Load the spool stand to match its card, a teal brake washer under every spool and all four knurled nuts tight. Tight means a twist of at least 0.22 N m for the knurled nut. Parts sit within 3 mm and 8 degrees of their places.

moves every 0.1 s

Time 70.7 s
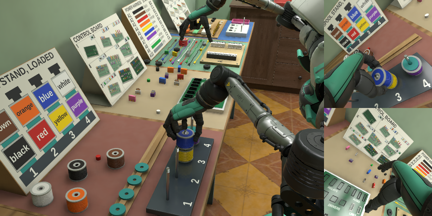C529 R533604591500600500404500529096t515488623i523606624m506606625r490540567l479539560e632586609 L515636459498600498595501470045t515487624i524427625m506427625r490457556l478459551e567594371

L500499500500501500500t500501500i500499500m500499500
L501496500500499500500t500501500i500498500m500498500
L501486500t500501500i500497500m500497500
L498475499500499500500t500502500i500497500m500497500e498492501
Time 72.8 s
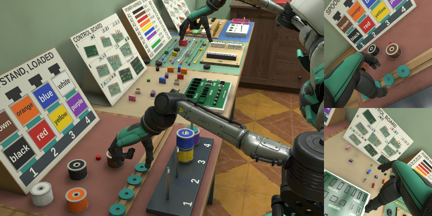C529 R533604591500600500404500529096t515488623i523606624m506606625r490540567l479539560e632586609 L481641435499600498596501471061t515491624i524415625m507416625r490460566l478461559e568595370

L501521500
L500527500t500495500i500505500m500505500
L500527500t500496500i500505500m500505500
L501522500t500496500i500505500m500505500
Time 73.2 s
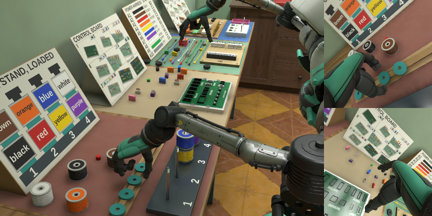C529 R533604591500600500404500529096t515488623i523606624m506606625r490540567l479539560e632586609 L481651435499600498596500471049t515486624i524421625m506422626r490460566l478461559e567597371

L501514500t500496500i500505500m500505500
L500506500t500496500i500505500m500505500
L500501500t500496500i500505500m500505500
Lt500496500i500505500m500505500
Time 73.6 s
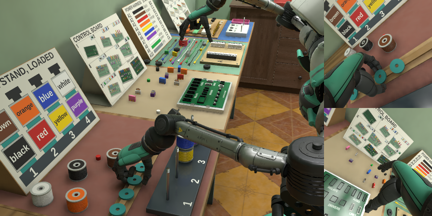C529 R533604591500600500404500529096t515488623i523606624m506606625r490540567l479539560e632586609 L481655435499600498596501471038t515481624i524428625m506429626r490460566l478461559e567598371

Lt500496500i500505500m500505500
Lt500501500i500506500m500501500
L500498500t500496499i499502499m500502499
L500487500500501500500t501490498i499502499m500504498r500500498l501500498
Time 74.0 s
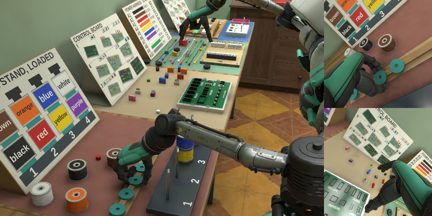C529 R533604591500600500404500529096t515488623i523606624m506606625r490540567l479539560e632586609 L481655435499600498596501471035t515482625i524432626m506431626r490460566l478461559e567598371

L501473500501502500500t501486498i499503499m500505498r500500497
L507460501501506500500t501490499m500504499r500500497l501500497
L515453501500510500500m500505499r500500497
L522451502500512500500t500490499i499506499r500500497l500500498
